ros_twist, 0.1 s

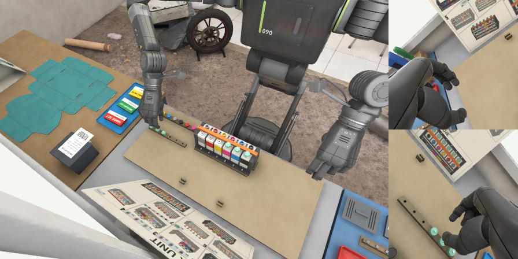R 471 -264 100, 0 0 -100, 95 31 0, 10, tips 15 29 124, 15 65 125, 6 43 74, -10 41 66, -22 39 60. L 420 256 204, 0 0 -100, -100 1 0, 40, tips 15 -19 124, 24 -74 125, 6 -74 125, -10 -41 66, -22 -39 59. Base. Camera 787 155 772, -44 -35 -83, -53 84 -8

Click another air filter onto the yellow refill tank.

right_twist: {linear: {x: 0.001, y: 0.001, z: -0.160}, angular: {x: 0.00, y: 0.00, z: 0.00}}
right_gripper: {position: 0.010}
right_thumb: {thumb_x: 0.000, thumb_y: 0.000, thumb_z: 0.000}
right_index: {index_x: 0.000, index_y: 0.000, index_z: 0.000}
right_middle: {middle_x: 0.000, middle_y: 0.000, middle_z: 0.000}
right_ring: {ring_x: 0.000, ring_y: 0.000, ring_z: 0.000}
right_little: {little_x: 0.000, little_y: 0.000, little_z: 0.000}
left_twist: {linear: {x: 0.004, y: 0.001, z: -0.002}, angular: {x: 0.00, y: 0.00, z: 0.00}}
left_gripper: {position: 0.040}
left_thumb: {thumb_x: 0.000, thumb_y: 0.000, thumb_z: 0.000}
left_index: {index_x: 0.000, index_y: 0.000, index_z: 0.000}
left_middle: {middle_x: 0.000, middle_y: 0.000, middle_z: 0.000}
left_ring: {ring_x: 0.000, ring_y: 0.000, ring_z: 0.000}
left_little: {little_x: 0.000, little_y: 0.000, little_z: 0.000}
cmd_vel: {linear: {x: 0.000, y: 0.000}, angular: {z: 0.00}}
